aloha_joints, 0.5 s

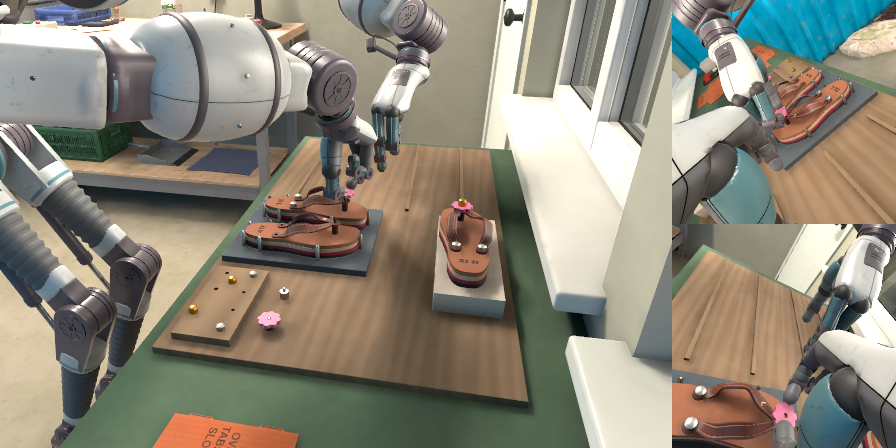R joints 106 48 -90 103 -90 47 161, 704 -87 79, 0 -1 -100, 35 94 -1, 11, tips 24 35 134, 27 77 135, 9 56 79. L joints 117 38 -102 86 123 -54 -64, 752 67 101, 1 -1 -100, 13 99 -1, 47, tips 21 -12 154, 21 -104 155, 9 -54 93. Torso joints 413. Base. Camera 880 -910 464, -21 86 -47, 97 23 0
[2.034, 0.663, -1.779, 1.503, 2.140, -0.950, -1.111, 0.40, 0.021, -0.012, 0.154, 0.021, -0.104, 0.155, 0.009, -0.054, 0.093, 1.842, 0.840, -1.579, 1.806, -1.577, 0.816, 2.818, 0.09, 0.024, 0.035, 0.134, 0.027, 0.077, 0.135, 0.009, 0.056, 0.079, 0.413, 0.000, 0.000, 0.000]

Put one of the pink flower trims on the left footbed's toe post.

[2.034, 0.662, -1.779, 1.502, 2.140, -0.950, -1.111, 0.40, 0.021, -0.011, 0.154, 0.022, -0.104, 0.155, 0.009, -0.054, 0.093, 1.838, 0.838, -1.577, 1.803, -1.578, 0.816, 2.816, 0.00, 0.024, 0.038, 0.132, 0.027, 0.073, 0.133, 0.009, 0.055, 0.079, 0.413, 0.000, 0.000, 0.000]
